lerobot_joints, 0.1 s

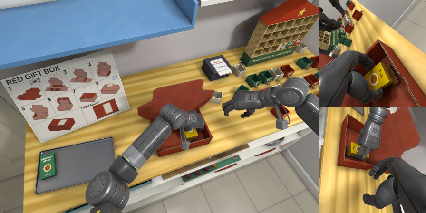R joints 65 58 -49 98 89 -73 -33, 507 -274 163, 15 -9 -98, 46 89 -1, 44, tips 15 17 124, 24 76 125, 6 76 125, -10 40 66, -22 39 59. L joints 66 5 -63 70 68 -65 -36, 529 -110 57, 20 2 -98, -5 100 1, 50, tips 15 -14 124, 23 -79 126, 6 -79 125, -10 -42 56, -22 -42 51. Torso joints 316. Base. Camera 188 117 795, 55 -14 -83, -22 -97 2
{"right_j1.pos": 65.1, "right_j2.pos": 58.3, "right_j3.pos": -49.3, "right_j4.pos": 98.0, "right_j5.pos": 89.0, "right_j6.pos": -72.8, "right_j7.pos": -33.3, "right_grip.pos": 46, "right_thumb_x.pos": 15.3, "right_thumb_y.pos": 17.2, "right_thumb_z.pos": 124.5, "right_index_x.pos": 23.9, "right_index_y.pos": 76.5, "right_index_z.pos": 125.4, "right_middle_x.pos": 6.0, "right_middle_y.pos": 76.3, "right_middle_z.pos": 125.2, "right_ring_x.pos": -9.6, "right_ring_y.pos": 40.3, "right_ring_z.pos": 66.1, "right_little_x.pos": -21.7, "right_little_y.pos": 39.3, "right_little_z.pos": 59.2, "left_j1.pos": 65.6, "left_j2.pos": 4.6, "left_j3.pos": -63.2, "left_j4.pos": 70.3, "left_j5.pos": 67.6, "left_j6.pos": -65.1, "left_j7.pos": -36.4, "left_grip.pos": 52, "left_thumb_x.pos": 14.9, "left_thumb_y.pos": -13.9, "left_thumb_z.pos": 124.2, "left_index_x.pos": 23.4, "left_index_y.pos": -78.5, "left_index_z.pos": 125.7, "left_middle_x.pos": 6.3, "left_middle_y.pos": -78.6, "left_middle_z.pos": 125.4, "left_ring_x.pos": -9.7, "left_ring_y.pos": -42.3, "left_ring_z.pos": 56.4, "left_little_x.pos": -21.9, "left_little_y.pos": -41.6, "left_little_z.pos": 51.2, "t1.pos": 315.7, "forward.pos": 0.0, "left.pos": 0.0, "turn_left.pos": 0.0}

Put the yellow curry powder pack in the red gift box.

{"right_j1.pos": 65.0, "right_j2.pos": 58.4, "right_j3.pos": -49.2, "right_j4.pos": 97.9, "right_j5.pos": 89.1, "right_j6.pos": -72.8, "right_j7.pos": -33.4, "right_grip.pos": 46, "right_thumb_x.pos": 15.1, "right_thumb_y.pos": 16.9, "right_thumb_z.pos": 124.5, "right_index_x.pos": 24.0, "right_index_y.pos": 76.5, "right_index_z.pos": 125.3, "right_middle_x.pos": 5.9, "right_middle_y.pos": 75.7, "right_middle_z.pos": 125.1, "right_ring_x.pos": -9.7, "right_ring_y.pos": 40.4, "right_ring_z.pos": 65.4, "right_little_x.pos": -21.5, "right_little_y.pos": 39.3, "right_little_z.pos": 59.2, "left_j1.pos": 63.7, "left_j2.pos": 4.5, "left_j3.pos": -63.7, "left_j4.pos": 69.3, "left_j5.pos": 66.6, "left_j6.pos": -63.1, "left_j7.pos": -37.6, "left_grip.pos": 37, "left_thumb_x.pos": 15.8, "left_thumb_y.pos": -22.2, "left_thumb_z.pos": 123.4, "left_index_x.pos": 22.9, "left_index_y.pos": -74.1, "left_index_z.pos": 125.4, "left_middle_x.pos": 6.3, "left_middle_y.pos": -74.3, "left_middle_z.pos": 124.6, "left_ring_x.pos": -9.8, "left_ring_y.pos": -42.5, "left_ring_z.pos": 56.3, "left_little_x.pos": -21.2, "left_little_y.pos": -40.8, "left_little_z.pos": 51.8, "t1.pos": 315.7, "forward.pos": 0.0, "left.pos": -0.1, "turn_left.pos": 0.0}
